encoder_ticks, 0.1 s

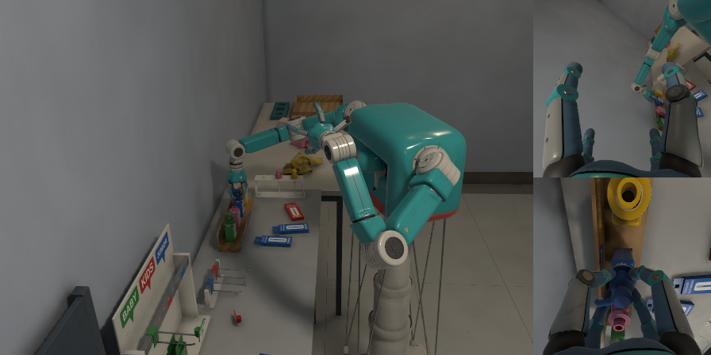R joints 41 58 -41 70 70 -83 -104, 501 -480 949, 1 0 -100, -45 89 -1, 29, tips 0 -21 124, 21 0 124, 0 21 124, -21 0 124. L joints 52 41 -7 125 -74 58 -110, 347 70 1419, 3 -100 -7, -97 -1 -22, 126, tips 0 73 123, 73 0 123, 0 -73 123, -73 0 123. Torso joints 588. Base. Camera 817 1456 1956, -20 -88 -43, -97 25 -5
2517,2712,1582,2842,2846,1100,860,29,0,-21,124,21,0,124,0,21,124,-21,0,124,2637,2513,1973,3475,1211,2710,798,126,0,73,123,73,0,123,0,-73,123,-73,0,123,588,0,0,2048

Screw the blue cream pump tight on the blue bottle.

2515,2712,1582,2843,2845,1100,862,11,0,-8,116,1,0,112,0,1,112,-1,0,112,2637,2513,1974,3475,1211,2710,799,126,0,73,123,73,0,123,0,-73,123,-73,0,123,588,0,0,2048
